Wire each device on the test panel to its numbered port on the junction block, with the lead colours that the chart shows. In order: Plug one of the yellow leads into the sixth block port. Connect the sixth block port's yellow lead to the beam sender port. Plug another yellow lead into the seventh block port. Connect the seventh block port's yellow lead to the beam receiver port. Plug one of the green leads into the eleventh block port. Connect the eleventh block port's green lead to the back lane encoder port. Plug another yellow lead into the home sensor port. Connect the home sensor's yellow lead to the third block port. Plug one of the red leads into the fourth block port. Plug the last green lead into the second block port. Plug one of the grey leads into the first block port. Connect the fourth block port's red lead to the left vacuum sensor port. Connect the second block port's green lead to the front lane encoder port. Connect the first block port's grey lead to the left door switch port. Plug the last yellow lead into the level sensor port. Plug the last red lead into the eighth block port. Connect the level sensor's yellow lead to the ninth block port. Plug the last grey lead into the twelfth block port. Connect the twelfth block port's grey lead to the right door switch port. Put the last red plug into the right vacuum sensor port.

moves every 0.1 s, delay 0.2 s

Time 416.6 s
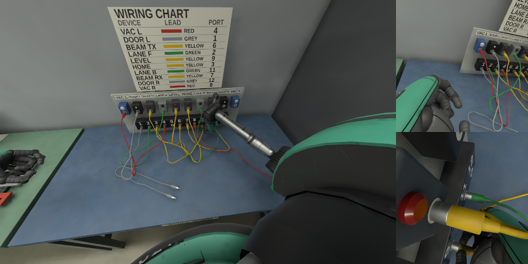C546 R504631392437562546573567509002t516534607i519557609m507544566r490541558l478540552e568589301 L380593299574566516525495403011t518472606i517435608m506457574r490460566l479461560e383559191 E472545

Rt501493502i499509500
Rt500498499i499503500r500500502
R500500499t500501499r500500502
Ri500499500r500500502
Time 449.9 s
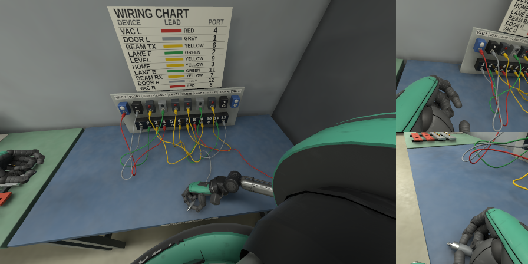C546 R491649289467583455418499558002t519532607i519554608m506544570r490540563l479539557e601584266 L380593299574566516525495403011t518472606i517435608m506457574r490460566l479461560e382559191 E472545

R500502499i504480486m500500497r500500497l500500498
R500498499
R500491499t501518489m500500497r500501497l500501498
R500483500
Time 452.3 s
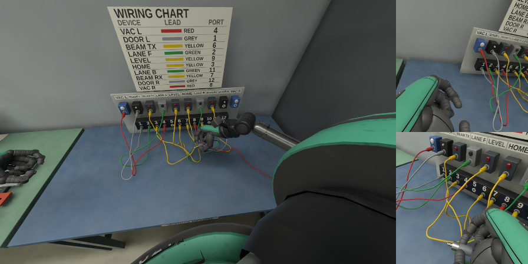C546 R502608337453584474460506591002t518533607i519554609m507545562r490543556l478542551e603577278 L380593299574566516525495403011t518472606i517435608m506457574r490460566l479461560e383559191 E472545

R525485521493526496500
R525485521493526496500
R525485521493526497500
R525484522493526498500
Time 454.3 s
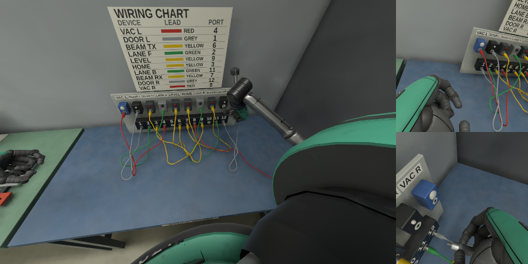C546 R536600377463581545593532519002t518533607i519554609m507545562r490543556l478542551e587582296 L380593299574566516525495403011t518472606i517435608m506457574r490460566l479461560e383559191 E472545

R498511513
R499503505
hold
R500499499
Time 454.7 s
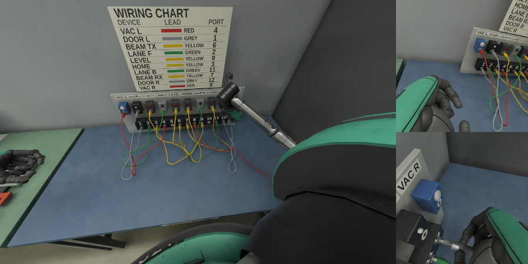C546 R535606384469581549595531509002t518533607i519554609m507545562r490543556l478542551e582583299 L380593299574566516525495403011t518472606i517435608m506457574r490460566l479461560e383559191 E472545

R500499499500501500500
hold
R500500504
R500499511501501501500
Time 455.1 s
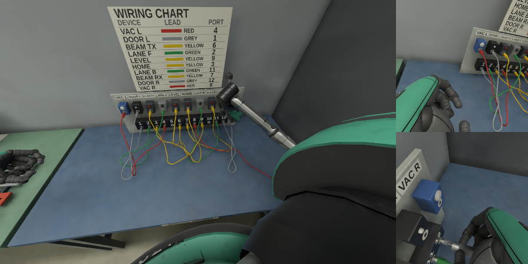C546 R535605384469581549595531509002t518533607i519554609m507545562r490543556l478542551e582583300 L380593299574566516525495403011t518472606i517435608m506457574r490460566l479461560e383559191 E472545

R500498515502501501500
R499498516502501500500
R499499514501501500500
R499499511
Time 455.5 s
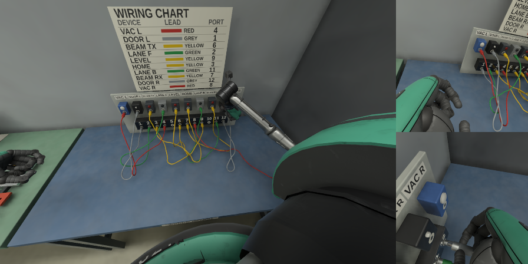C546 R535605388469580551594532508002t518533607i519554609m507545562r490543556l478542551e579583302 L380593299574566516525495403011t518472606i517435608m506457574r490460566l479461560e383559191 E472545

R499499508
R500499506
R500499505
R500499505
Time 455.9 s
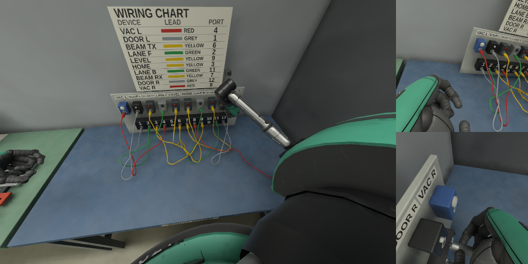C546 R534605393469580552594532508002t518533607i519554609m507545562r490543556l478542551e577582304 L380593299574566516525495403011t518472606i517435608m506457574r490460566l479461560e383559191 E472545

R500500503
R500500502
hold
hold
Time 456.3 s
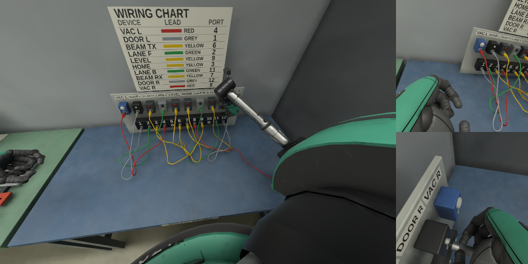C546 R534605394469580552595532508002t518533607i519555609m507545562r490543556l478542551e576582305 L380593299574566516525495403011t518472606i517435608m506457574r490460566l479461560e383559191 E472545

R500499503
R500498505
R500497507
R499497509
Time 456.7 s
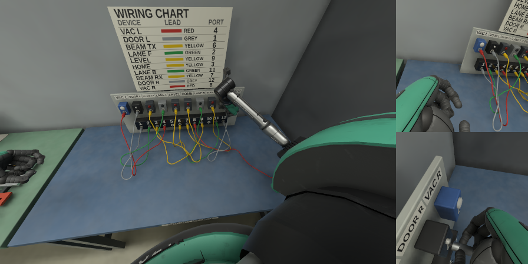C546 R534605395469580552595532508002t518533607i519555609m507545562r490543556l478542551e576582305 L380593299574566516525495403011t518472606i517435608m506457574r490460566l479461560e383559191 E472545

R498498510
R498499511
R498498509
R499498507
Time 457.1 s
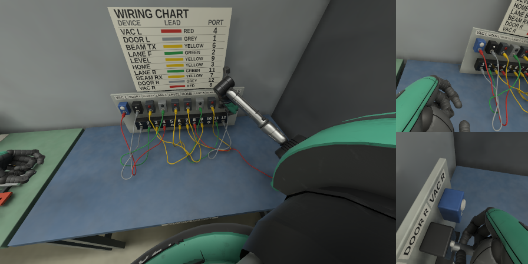C546 R534604397469580551595532507002t516533607i518555610m507545562r490543556l478542551e574582307 L380593299574566516525495403011t518472606i517435608m506457574r490460566l479461560e382559192 E472545

R500499503
R501499499
R500499499
hold
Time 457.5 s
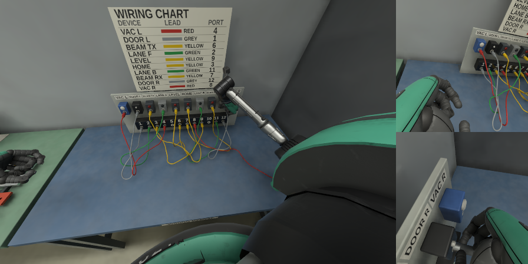C546 R534604396469580552595532507002t517533607i518555610m507545562r490543556l478542551e575582306 L380593299574566516525495403011t518472606i517435608m506457574r490460566l479461560e382559191 E472545

hold
Rt502514492i504483489
Rt500505498i501494497
Rt500499500i500500501
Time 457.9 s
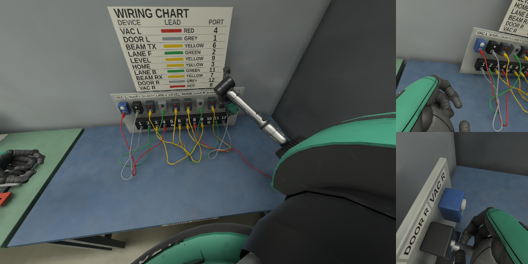C546 R534604396469580552595532507002t517533607i518555610m507545562r490543556l478542551e575582306 L380593299574566516525495403011t518472606i517435608m506457574r490460566l479461560e383559191 E472545

Ri500501500
Rt500498500i500501499
Rt500498499i500501499
Rt500494499i499506498m500499502r500499501l500499501
Rt500493500i499511498m500498506r500499502l501497503
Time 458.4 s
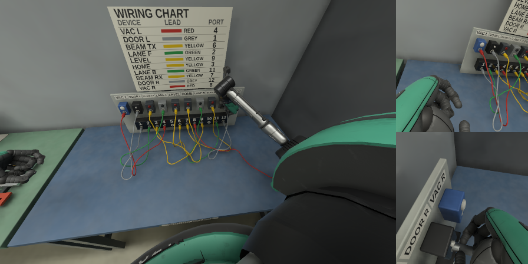C546 R534604396469580552595532508006t517531608i518558610m507545562r490543556l478542551e575582306 L380593299574566516525495403011t518472606i517435608m506457574r490460566l479461560e383559191 E472545

Rt500497499i499508498m500498507r500498506l500499504
Rt501501499i500503499m500499507r500499504l500499503
Rt501503499i500499500m500500506l500500505
Rr500500502
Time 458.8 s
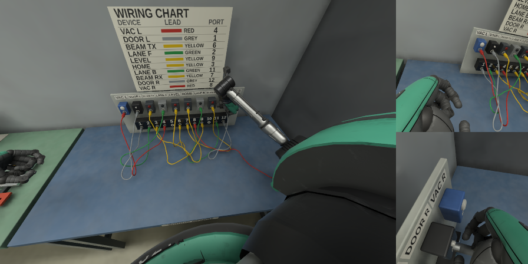C546 R534604396469580552595532508015t517525607i517567608m507543569r490541560l478540554e575582306 L380593299574566516525495403011t518472606i517435608m506457574r490460566l479461560e383559191 E472545

R501499500t500502500l501500504
R502495499m500501502r500500502
R504490497r500500502e506495501
R508482489r500500502e512494498
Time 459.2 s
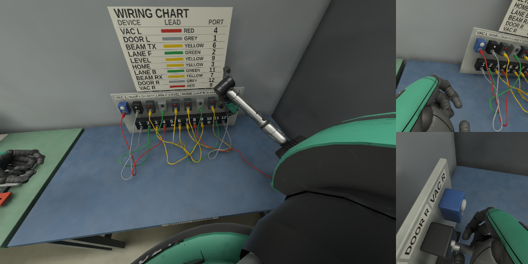C546 R534604396469580552595532508012t518528606i517566608m507543573r490541563l479539559e575582306 L380593299574566516525495403011t518472606i517435608m506457574r490460566l479461560e383559191 E472545

R512475480r500500502e518494494
R514475473501497500500r500500502
R517479470501492499500
R519488471502484499500
